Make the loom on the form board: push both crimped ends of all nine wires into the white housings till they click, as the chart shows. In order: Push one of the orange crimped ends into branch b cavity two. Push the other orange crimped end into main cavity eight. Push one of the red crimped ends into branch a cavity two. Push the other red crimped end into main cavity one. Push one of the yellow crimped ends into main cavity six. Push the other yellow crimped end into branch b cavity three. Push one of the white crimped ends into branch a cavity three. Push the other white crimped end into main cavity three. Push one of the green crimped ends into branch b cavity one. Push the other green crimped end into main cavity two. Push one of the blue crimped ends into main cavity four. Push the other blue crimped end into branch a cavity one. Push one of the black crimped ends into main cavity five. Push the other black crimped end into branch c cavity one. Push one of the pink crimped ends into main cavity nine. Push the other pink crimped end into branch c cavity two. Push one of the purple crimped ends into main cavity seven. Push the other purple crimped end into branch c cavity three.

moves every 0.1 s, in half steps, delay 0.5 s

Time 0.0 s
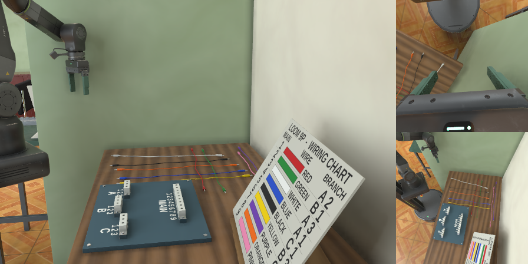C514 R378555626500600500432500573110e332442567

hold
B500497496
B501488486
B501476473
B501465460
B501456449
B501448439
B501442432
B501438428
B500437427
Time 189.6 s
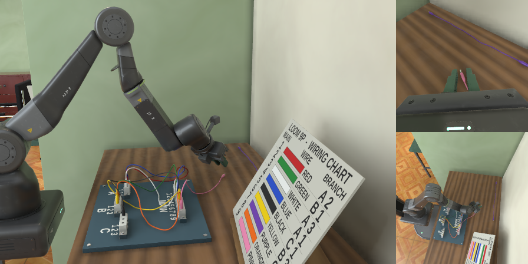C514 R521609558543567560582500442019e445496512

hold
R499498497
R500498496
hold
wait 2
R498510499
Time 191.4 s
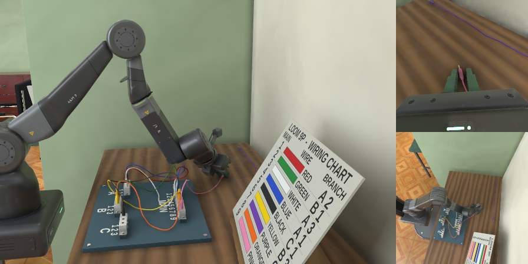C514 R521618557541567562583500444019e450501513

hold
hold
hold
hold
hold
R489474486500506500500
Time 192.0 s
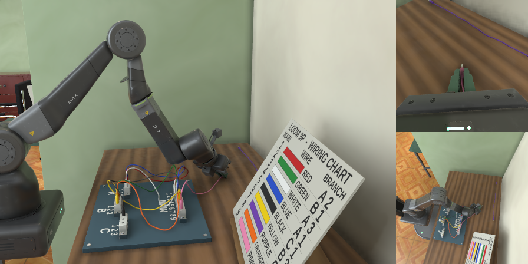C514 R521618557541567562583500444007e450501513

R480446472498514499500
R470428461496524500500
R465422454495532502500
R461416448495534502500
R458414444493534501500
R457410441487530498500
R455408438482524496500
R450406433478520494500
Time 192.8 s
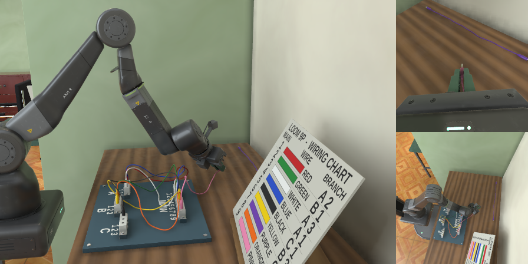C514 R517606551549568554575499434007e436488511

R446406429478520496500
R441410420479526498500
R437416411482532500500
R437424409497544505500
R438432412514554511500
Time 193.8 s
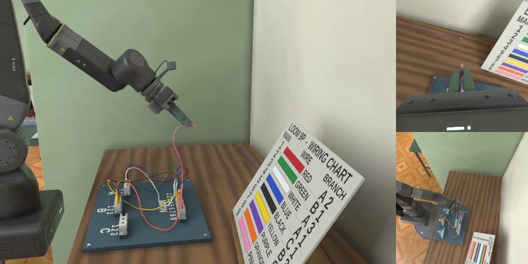C514 R489559512567574504526482405007e375462493

R453506432535550528500
R456514436537548529500
R456516436539548530500
R457518437540546528500
R458518440541546526500
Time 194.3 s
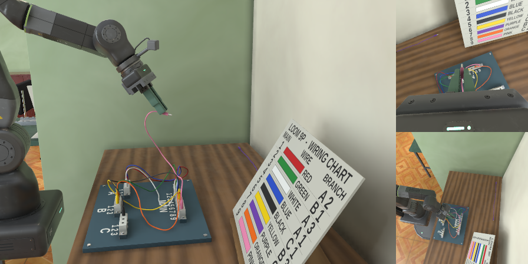C514 R474548491553585499477513404007e358462488

R459520442543546526500
R463528444544544524500
R469550454545538526500
R475574464544530533500
R487602480538520536500
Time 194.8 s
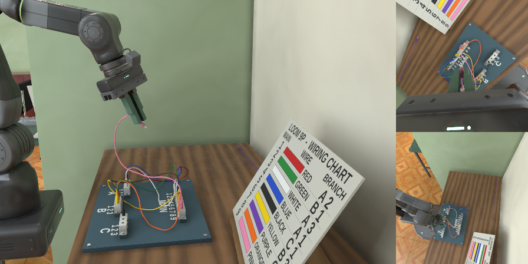C514 R461552474531594514433533433007e362462492

R496618494533512538500
R500618500527506536500
R500606500524504529500
R497588501517504524500
R497570501511502519500
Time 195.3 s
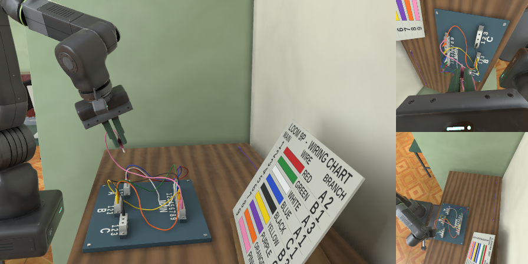C514 R452566462516588544408529476007e386463482

R499556502507500512500
R499542502505500509500
R497522501502500505500
hold
hold
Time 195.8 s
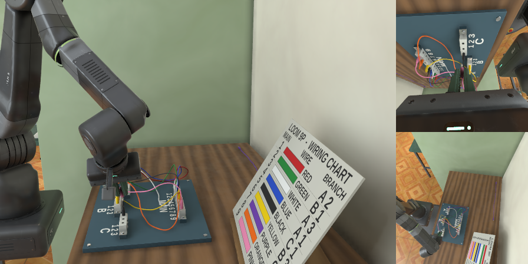C514 R453595461495577564401506485007e416477463

R499498502
hold
hold
R498500504
R497500505
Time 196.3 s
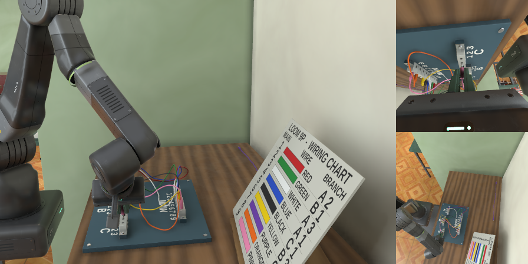C514 R452603461490575566401500485007e422481460

hold
hold
hold
R497500501
R497504501
R497508501
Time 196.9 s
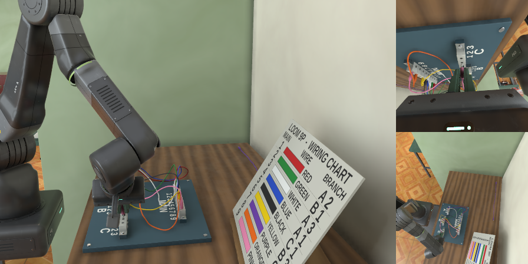C514 R452603462490575566401500485007e422481460

R497512501
hold
R499504502
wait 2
R499508502
R499514502
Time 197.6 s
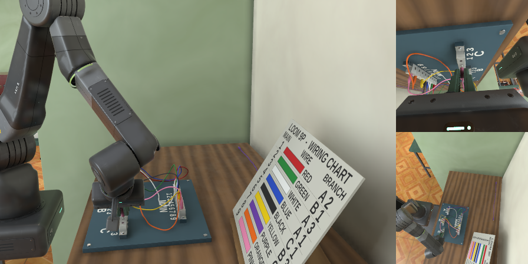C514 R452605462490574566401500485007e423482459

R499518502
R499520502
R499516502
R499510502497500501512
R499506502
R499502502
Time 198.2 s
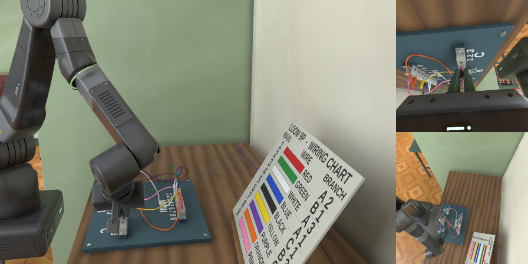C514 R452606462490574567401500485007e424483458

R499500502
hold
R497498501498500499500
hold
R499498502
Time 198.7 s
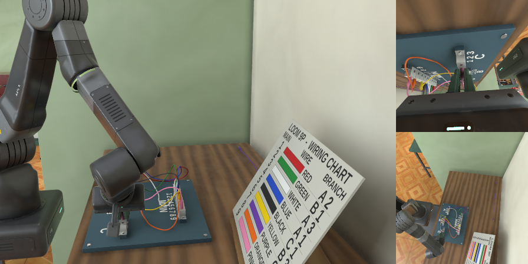C514 R452607462490574567401500485019e425483458

hold
hold
hold
R506476487493500496500
R516454477485496495500
R527446486478488496500
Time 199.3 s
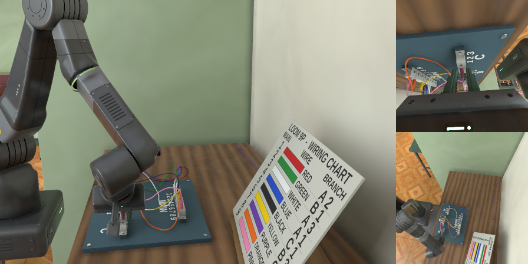C514 R452607462490574566401500485019e425483458

R540448504474480498500
R552454521470474501500
R562462532469470505500
R574474549465468507500
R585486564463466508500
R590496571462468506500
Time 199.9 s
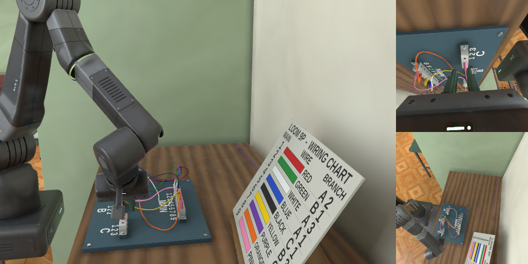C514 R457598459488583555402500479019e418477467

R589502572461472503500
R589504572460476500500
R591504573457478497500
R591504573458482491500
R592504576460486487500
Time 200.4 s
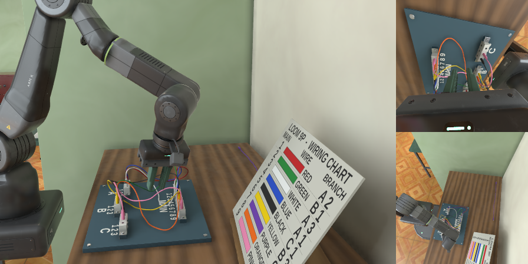C514 R478590471472594520413483453019e427479486

R593504574460490483500
R595506575460492476500
R595506575462494473500
R595504575464496469500
R597504574465498463500
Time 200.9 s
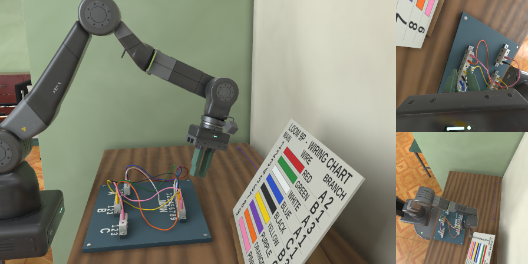C514 R503591491474594476423465447019e440490507

R597508574468500460500
R595522571474502458500
R590538562476502457500
R577556551483502463500
R563566540489502468500
